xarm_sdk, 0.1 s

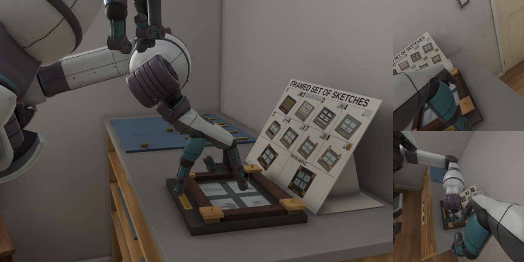R 342 -444 384, 0 0 -100, 71 71 0, 16, tips 24 32 133, 26 84 135, 8 55 93. L 526 -342 99, 0 0 -100, -99 17 0, 84, tips 21 13 152, 22 -128 153, 8 -54 93. Base. Camera 167 -1109 427, 38 89 -24, 92 -39 0
right.set_servo_cartesian([342.2, -444.2, 383.7, 179.9, -0.1, 135.0])
right.set_gripper_position(116)
right.move_thumb(24.1, 32.4, 132.8)
right.move_index(25.6, 83.5, 134.7)
right.move_middle(8.5, 54.6, 92.8)
left.set_servo_cartesian([525.7, -341.8, 99.0, -179.9, 0.0, -99.5])
left.set_gripper_position(598)
left.move_thumb(21.4, 13.4, 151.7)
left.move_index(22.0, -127.6, 153.5)
left.move_middle(8.2, -54.0, 93.4)
base.move(0.0, 0.0, 0.0)

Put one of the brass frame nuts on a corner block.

right.set_gripper_position(117)
right.move_thumb(24.1, 32.2, 132.8)
left.set_servo_cartesian([536.5, -316.0, 99.0, -179.9, 0.0, -97.5])
left.set_gripper_position(498)
left.move_thumb(21.4, 2.4, 152.7)
left.move_index(21.0, -121.6, 154.5)
left.move_middle(8.2, -54.0, 93.2)
base.move(-0.1, -0.1, 0.0)
